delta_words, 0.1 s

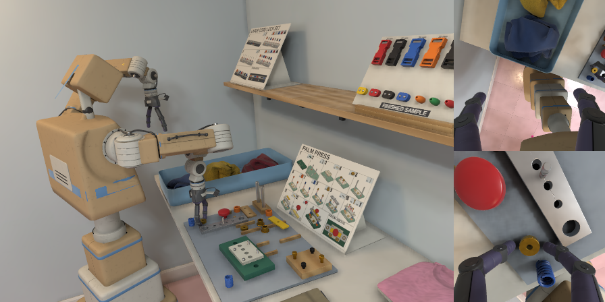R -175 711 1320, 0 100 0, -27 0 -96, 40, tips 0 -29 146, 0 28 147. L -368 365 1617, 0 100 0, 67 0 -74, 126, tips 0 75 146, 0 -74 147. Base. Camera 1497, -3 30 95, 99 10 0

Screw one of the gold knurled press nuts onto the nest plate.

R right 0 tipaway 0 close 5t500505500i500495500 L right 0 tipaway 0
